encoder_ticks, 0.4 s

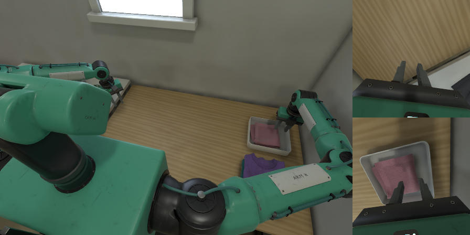R joints 78 62 -90 66 93 -77 7, 639 -569 94, 0 7 -100, -5 -100 -7, 37. L joints 98 57 -110 108 96 -71 -85, 552 283 163, -1 -12 -99, -72 69 -8, 28. Torso joints 628. Base. Camera -28 -255 871, 60 22 -77, 28 -96 -5
2932,2750,1023,2804,3105,1173,2125,37,3168,2693,802,3276,3135,1235,1081,28,628,0,0,2048

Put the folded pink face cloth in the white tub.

2991,2763,989,2869,3082,1140,2185,40,3170,2693,803,3277,3136,1232,1081,28,626,0,0,2048
